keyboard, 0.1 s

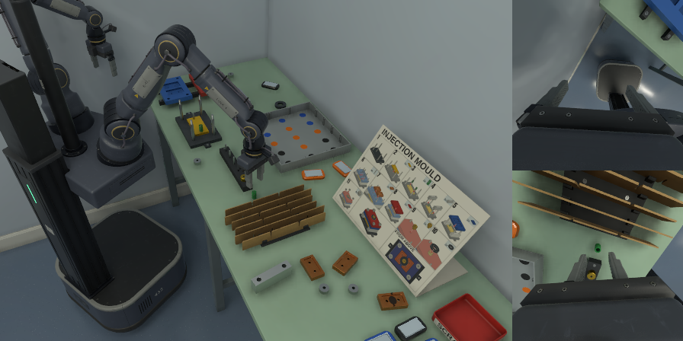R -7 974 1025, 0 100 0, -68 0 -73, 41. L -635 898 1625, 0 100 0, 80 0 -60, 110. Base. Camera 1058, 0 67 74, 100 0 0

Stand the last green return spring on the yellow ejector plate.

R> a1 f5
